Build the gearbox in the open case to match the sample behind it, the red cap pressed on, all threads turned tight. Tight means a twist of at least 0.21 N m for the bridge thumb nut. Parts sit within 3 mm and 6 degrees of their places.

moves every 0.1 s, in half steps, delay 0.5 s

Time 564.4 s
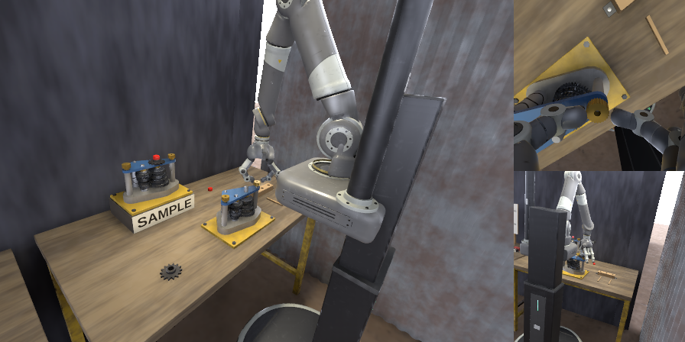C522 R510604480500600500591500542028t500473658i530612667m500524660r470611668e526447438

R500500500497396500500i500501499
R500500500497396500500
R500500500500396500500
R499500498500396500500
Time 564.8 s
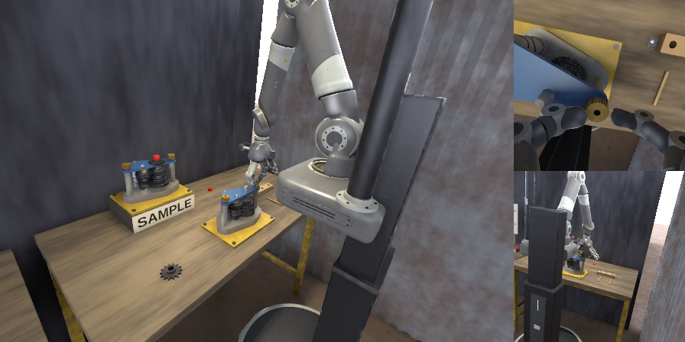C522 R510604480500600500531500595028t500473658i530623658m500524660r470624658e531446442

R499500498498396501500
R499500498498398501500
R500500500500398500500r500502498
R499500498500396500500
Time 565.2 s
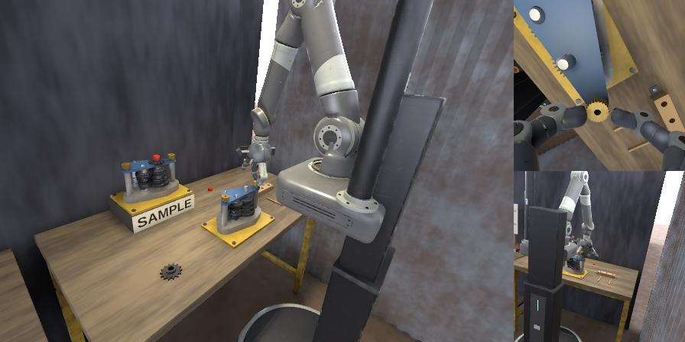C522 R510604480500600500452500588028t500473658i530624657m500524660r470623658e535446447

R500500497500394500500
R502500499500396500500
R502500499498396501500t500505500m500495500r500502498
R502500499498396501500
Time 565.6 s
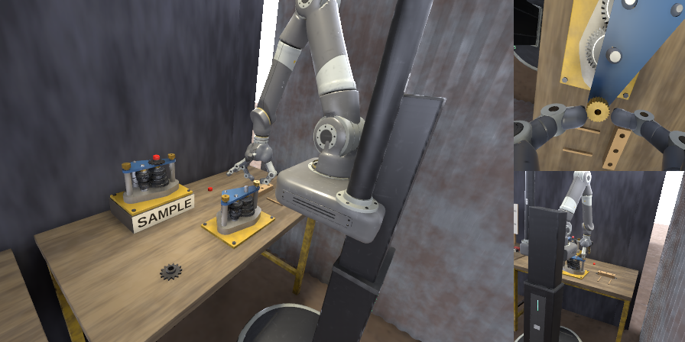C522 R510604480500600500403500525028t500473658i530624657m500524660r470623658e540446450

R501500502500422500500t500505500m500495500
R500500500500464500500t500499500m500498500
Rt500500499i500499501m500496498r500502498
Rt500502498i500494505m500493497r500499501
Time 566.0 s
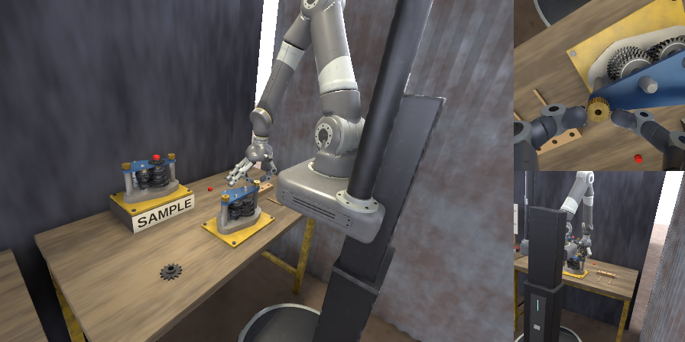C522 R510604479500600500416500446028t500473658i530624657m500524660r470623659e545446454

Ri500493506m500495497r500496503
R500500500500526500500t500504498i500492506m500494497r500495504
R498500501500570500500i500492506m500493497r500494505
R498500501500598500500t500505498i500492506m500492497r500492506
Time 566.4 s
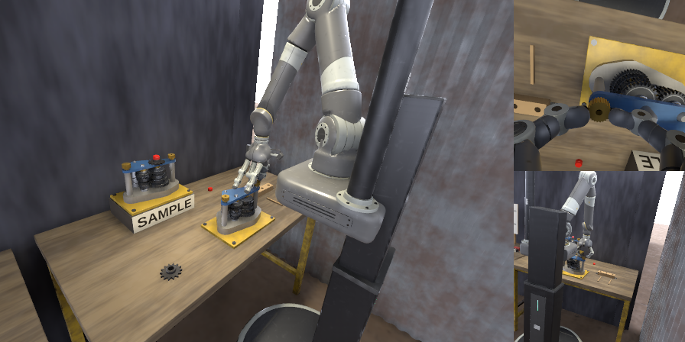C522 R510604479500600500450500413022t500476659i530624657m500521661r470622659e548447456

R500500503502606499500i500492505m500491496r500492506
R500500503502606499500i500492505
R500500503500606500500t500505497i500492505r500495503
R500500503500606500500i500492505r500496502
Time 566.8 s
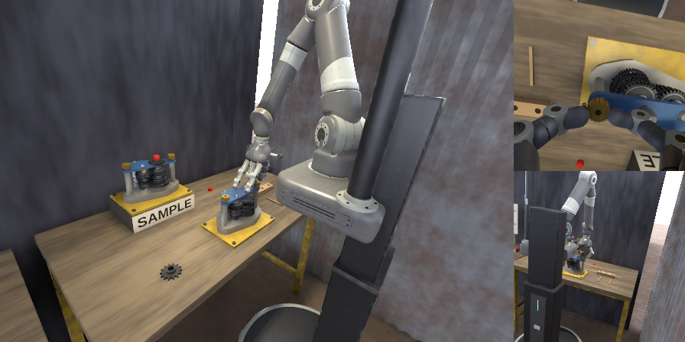C522 R510604479500600499437500423022t500476658i530617663m500520660r470618663e546447455

R500500503500606500500i500492505r500496502
R500500503500606500500i500492504r500495503
R501500502500604500500t500506497r500494503
R501500502500604500500
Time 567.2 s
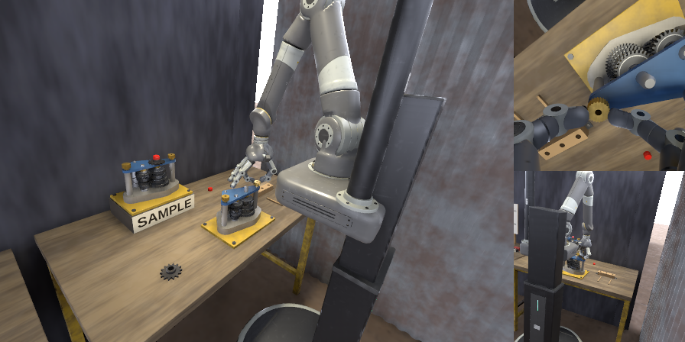C522 R510604480500600500400500494022t500475658i530607669m500520660r470610669e541446451

R501500502500606500500i500497501r500496502
R501500502502606499500r500496502
R501500502502606499500
R501500502500606500500
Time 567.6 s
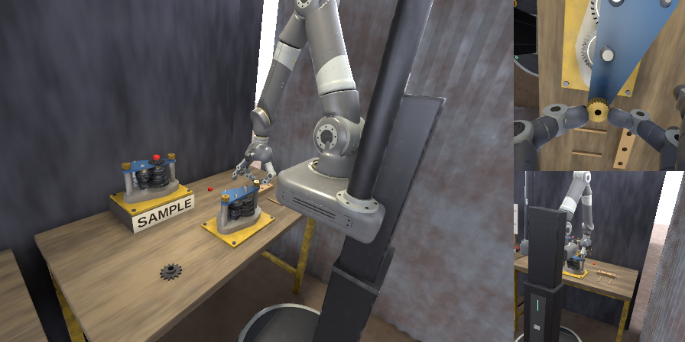C522 R510604480500600499428501570022t500475658i530598675m500520660r470604672e536446447

R501500502500604500500r500497501
R501500502502604499500
R500500500502604499500
R500500500500606500500
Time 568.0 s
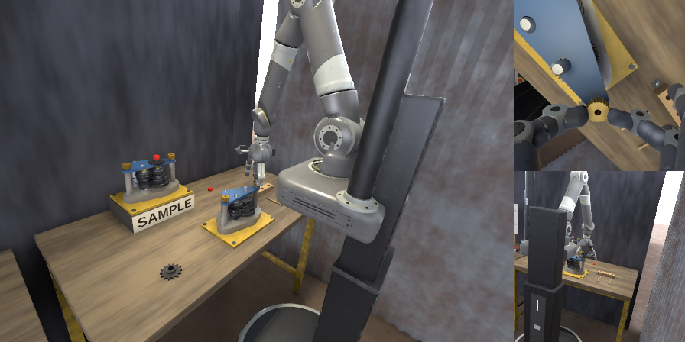C522 R510604480500600500503500600022t500475658i530595676m500520660r470599675e531446443

R500500500500606500500
R500500500500606497500
R500500500500604497500
R500500500500606500500
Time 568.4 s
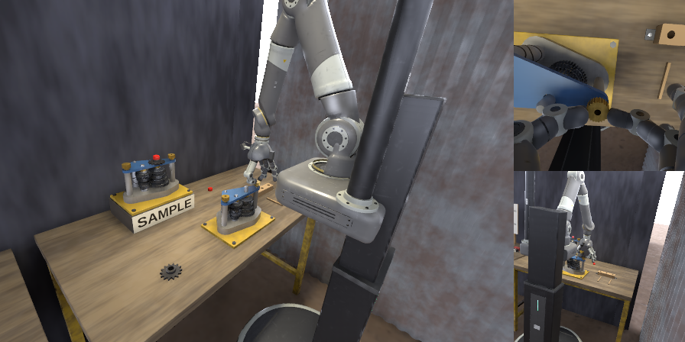C522 R510604480500600500576500566022t500475658i530594676m500520660r470595676e526447439

R500500500500606500500
R500500500500578500500t500503498m500496498e477508483
R501500502502528499500t500499500m500499500
R501500502500474500500t500498500m500501500
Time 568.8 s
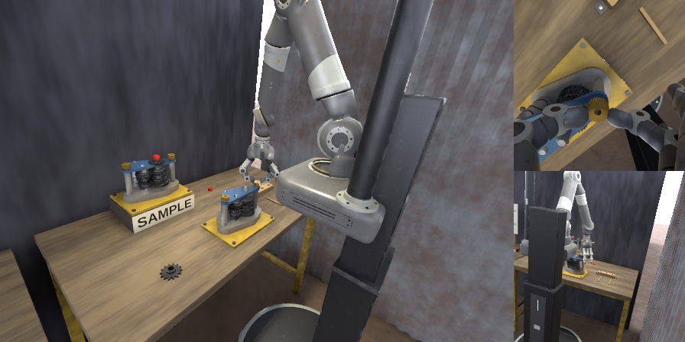C522 R510604479500600500599500488022t500475658i530594676m500520661r470595676e519449433

R501500502500424500500t500496500m500503500
R501502502500400500500t500497500
R501502502500394500500i500502499m500503500r500502499
R500500500500394500500t500500499i500515492r500515492
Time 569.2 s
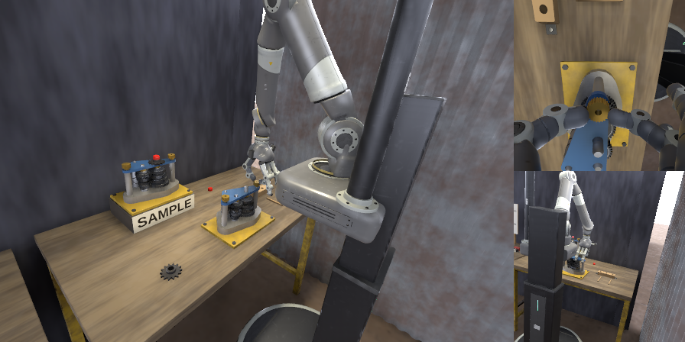C522 R510604479500600500571500430022t500476658i530594676m500520661r470595676e514450429

R500498500500396500500t500501500i500517491r500517491
R501498502500396500500i500517490r500516490
R501500502497394500500i500515489m500500499r500516489
R500500500497396500500i500513490r500513490
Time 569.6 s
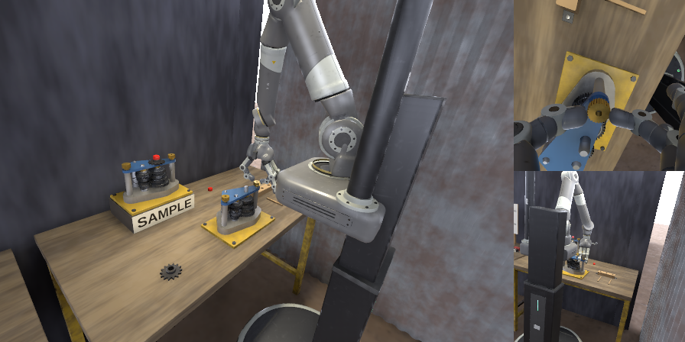C522 R510605480500600500598500481027t500473658i530594676m500523661r470595676e520448435

R498500501500396500500i500510492r500510492
R498500501501396502500
R498500501498396501500i500503498r500504497
R500500500498396501500
